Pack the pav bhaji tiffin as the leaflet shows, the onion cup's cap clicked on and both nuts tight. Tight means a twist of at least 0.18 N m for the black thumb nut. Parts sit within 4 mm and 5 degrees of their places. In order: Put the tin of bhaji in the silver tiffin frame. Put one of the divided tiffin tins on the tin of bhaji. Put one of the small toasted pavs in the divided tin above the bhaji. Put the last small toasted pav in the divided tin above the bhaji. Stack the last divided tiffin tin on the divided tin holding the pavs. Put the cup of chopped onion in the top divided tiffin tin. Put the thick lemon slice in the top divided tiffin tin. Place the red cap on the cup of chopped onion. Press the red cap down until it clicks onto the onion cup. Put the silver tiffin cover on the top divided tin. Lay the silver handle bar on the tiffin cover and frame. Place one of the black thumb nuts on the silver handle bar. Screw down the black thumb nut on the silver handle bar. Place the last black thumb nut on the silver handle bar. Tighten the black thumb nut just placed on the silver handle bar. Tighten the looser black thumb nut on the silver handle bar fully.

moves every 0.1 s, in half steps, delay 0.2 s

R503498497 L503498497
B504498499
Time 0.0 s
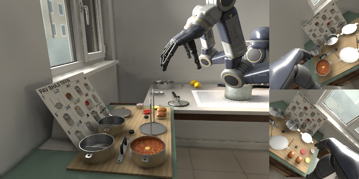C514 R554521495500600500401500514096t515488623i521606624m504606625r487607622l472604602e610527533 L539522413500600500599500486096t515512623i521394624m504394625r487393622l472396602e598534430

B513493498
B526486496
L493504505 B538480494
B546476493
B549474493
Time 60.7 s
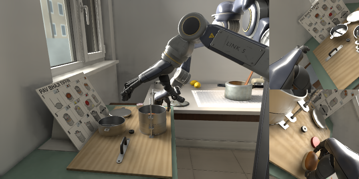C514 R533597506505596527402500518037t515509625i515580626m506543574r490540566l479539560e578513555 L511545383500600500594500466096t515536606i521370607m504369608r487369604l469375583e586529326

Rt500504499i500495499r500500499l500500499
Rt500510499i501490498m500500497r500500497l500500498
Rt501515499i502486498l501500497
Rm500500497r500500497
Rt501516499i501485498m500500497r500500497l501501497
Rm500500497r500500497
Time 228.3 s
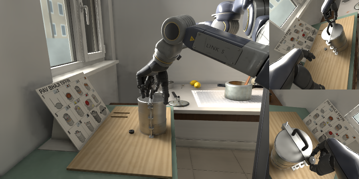C514 R519559475497600500403497475010t510528625i519562626m506545570r490541563l478541556e570487555 L513545397500600500558500418084t515503624i523404625m507403626r490460566l479461560e577524325

Rt503499500i499503500
Rt501496500i499506500
Rt499497500i501505500
Rt494499500i507502500
Rt488503500i512497500
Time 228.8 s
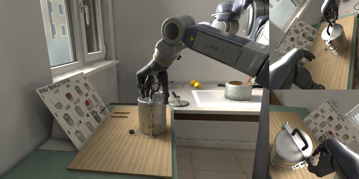C514 R519559475497600500403497475016t514525625i516567625m506545570r490541563l478541556e570487555 L513545397500600500558500418084t515503624i523404625m507403626r490460566l479461560e577524325

R502500501t486507500i513494500
Rt490508500i508493500
Rt499510499i501492499
Rt507512499i495489498
Rt510513499i493487497
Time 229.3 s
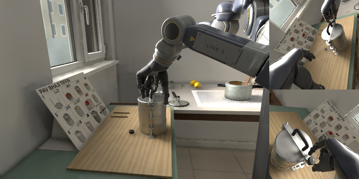C514 R519559475497600500403497475005t498532625i530560625m506545570r490541563l478541556e570487555 L513545397500600500558500418084t515503624i523404625m507403626r490460566l479461560e577524325

Rt511507500i495491497
hold
Rt511507499
Ri495491497
Rt511508498i495491496
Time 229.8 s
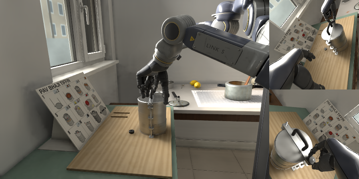C514 R518559475497600500403497475002t502534625i528558626m506545570r490541563l478541556e570487555 L513545397500600500558500418084t515503624i523404625m507403626r490460566l479461560e577524325

Ri495491496
Ri495491496
Rt510510498
Rt510510498i497491496
Rt500499500i500501500
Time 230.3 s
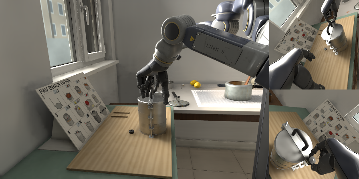C514 R518559475497600500403497475006t505531625i523561626m506545570r490541563l478541556e570487555 L513545397500600500558500418084t515503624i523404625m507403626r490460566l479461560e577524325

Rt498497500i502504500
Rt498496500i503504500
Rt498498500i504502500
Rt496501500i505499500
Rt494504500i506496500
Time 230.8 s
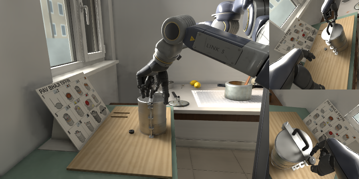C514 R519559475497600500403497475013t504527625i526565625m506545570r490541563l478541556e570487555 L513545397500600500558500418084t515503624i523404625m507403626r490460566l479461560e577524325

Rt494505500i504495500
Rt499507500i500494499
Rt506510500i496491498
Rt511512499i493488497
Rt512508500
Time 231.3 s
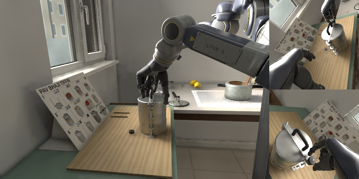C514 R519559475497600500403497475003t498533625i530559625m506545570r490541563l478541556e570487555 L513545397500600500558500418084t515503624i523404625m507403626r490460566l479461560e577524325

Rt511506500i495492497
hold
hold
hold
Ri496491497
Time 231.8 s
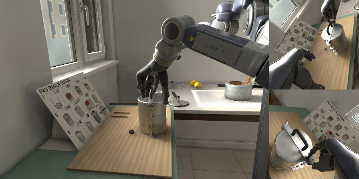C514 R518559475497600500403497475002t502534625i528558625m506545570r490541563l478541556e570487555 L513545397500600500558500418084t515503624i523404625m507403626r490460566l479461560e577524325

hold
hold
Ri496491497
Rt508510498i496489496
Rt504506499i499494498
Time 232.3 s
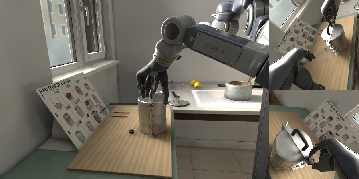C514 R518559475497600500403497475002t502534625i527559626m506545570r490541563l478541556e570487555 L513545397500600500558500418084t515503624i523404625m507403626r490460566l479461560e577524325

Rt498499500i502500499
Rt496497500i503503500
Rt499495500i500505500
Rt506493500i495507500
Rt512492500i490507500
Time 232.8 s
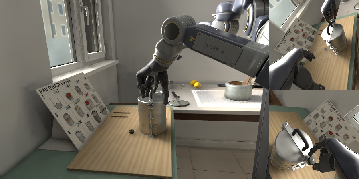C514 R519559475497600500403497475006t499532625i529561625m506545570r490541563l478541556e570487555 L513545397500600500558500418084t515503624i523404625m507403626r490460566l479461560e577524325

Rt513494500i488505500
Rt499501500i501499500
Rt503500500i497501500m500499503r500500502l500500501
Rt505499499i497501500m500499504l501498503
Rt507498499i494502500m500499504r500500502
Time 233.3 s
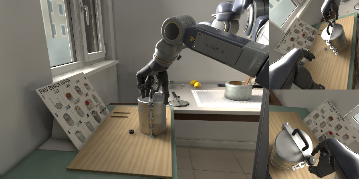C514 R519559475497600500403497475015t508526625i521567626m506544571r490541563l478541556e570487555 L513545397500600500558500418084t515503624i523404625m507403626r490460566l479461560e577524325

Ri497501500r500500502l500499503
Li500499500m500503499
Rl500500501 Lt500503500i498496500m499521495
Lt500506499i494493499m498540480
Lt500508499i493492499m499543462
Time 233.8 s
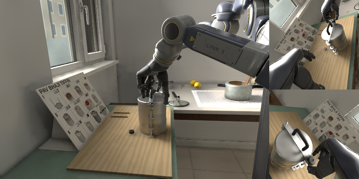C514 R519559475497600500403497475017t515524624i515569625m506543574r490541566l478539560e570487555 L513545397500600500558500418083t515503624i523403625m506406625r490460566l479461560e577524325

Lt500507499i494495499m501529460
Li497498499m501513474
Lm501504490
Lm500501493
hold
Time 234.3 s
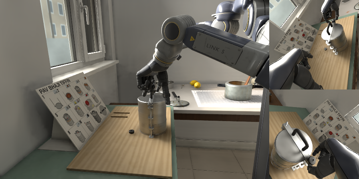C514 R519559475497600500403497475017t515524624i515569625m506543574r490541566l479539560e570487555 L513545397500600500558500418072t515512623i515395624m506456580r490460566l479461560e577524325

hold
hold
hold
Rt500494500i500506500 L497500513500506500500t500493502i500514502
L488500531500514500500t500488502i500518502
L477498556500522500500t500489501i500515501
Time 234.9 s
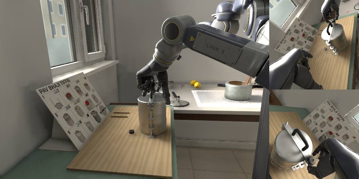C514 R519559475497600500403497475019t515523624i515571626m506543574r490541566l479539560e570487555 L513545398500600500556500417069t515511623i515398624m506456574r490460566l479461560e576524325

R502498501 L468498577499530502500t500489500i500511500
R502486501 L462498588499536502500t500491500i500511500
R503468505 L462498591500538500500t500490500i500510500e400476550
R510446519 L462500591502536501500t500490500i500505500e406476558
R518432535 L464502589502536501500t500491500i500503500
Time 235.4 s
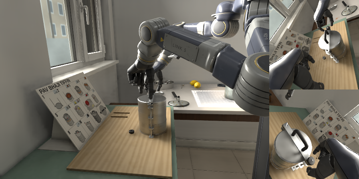C514 R518556476497600500403497475026t515518624i515575626m506543574r490541566l479539560e570485555 L504545418501600499530499405039t515493625i515421626m506456574r490460566l479461560e552519334

R529446560 L465512590502536501500t500502500i500502500
R535468580e608484542 L465528587502536501500t500498499i500507499m500500499r500500499l500500499
R538486593500500497500e624498541 L470552578500532503500t500497500i500501500m501500500r499500500
R539496594e623488526 L473574565500526503500i500499500
R538500590500500497500e615476511 L482592545500516500500t500498500i500499500m500500501
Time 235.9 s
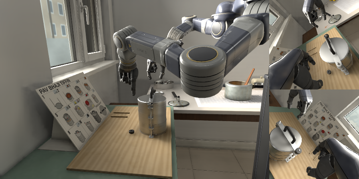C514 R526545493498600500403498475026t515518624i515575626m506543574r490541566l479539560e595476564 L493551441500600500498500400030t515486624i515427625m506456573r490460566l479461559e533517354

R537500582e602474498 L489600522500510500500t500498500i500499500
R528500561e570482493 L496602507r501500500
R518500538501500498500 L500598500
R509498518 L500576497
L501548498502500501500
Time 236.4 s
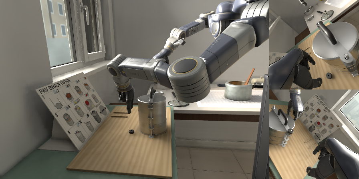C514 R533545512499600500403499476026t515518624i515575626m506543574r490541566l479539560e619471565 L490578449500600500488500401027t515483625i515425625m506456574r490460566l479461559e533526365

L501522498
R501500498
L503498497
hold
hold
